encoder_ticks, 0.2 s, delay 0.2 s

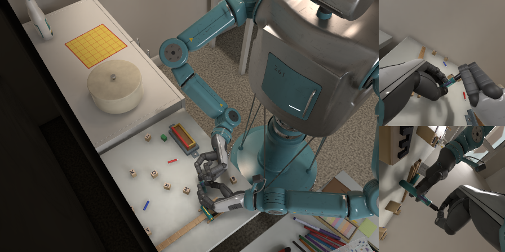R joints 81 20 -121 106 -45 -78 45, 546 -4 114, 99 -15 -7, 16 95 27, 0, tips 18 38 107, 19 53 109, 6 43 66. L joints 51 38 -73 92 58 -4 85, 533 16 46, -3 -97 -23, -98 -2 20, 8, tips 13 -40 122, 25 -61 126, 7 -64 126. Torso joints 252. Base. Camera 833 294 1020, -36 -41 -84, -73 68 -2
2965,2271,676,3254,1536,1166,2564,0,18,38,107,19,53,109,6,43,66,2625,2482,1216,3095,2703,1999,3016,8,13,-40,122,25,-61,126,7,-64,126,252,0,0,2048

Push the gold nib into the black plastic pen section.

2952,2263,674,3235,1528,1168,2571,0,21,58,93,24,33,93,6,43,63,2627,2481,1210,3092,2705,2000,3016,0,15,-62,112,22,-50,122,6,-49,120,252,0,0,2048
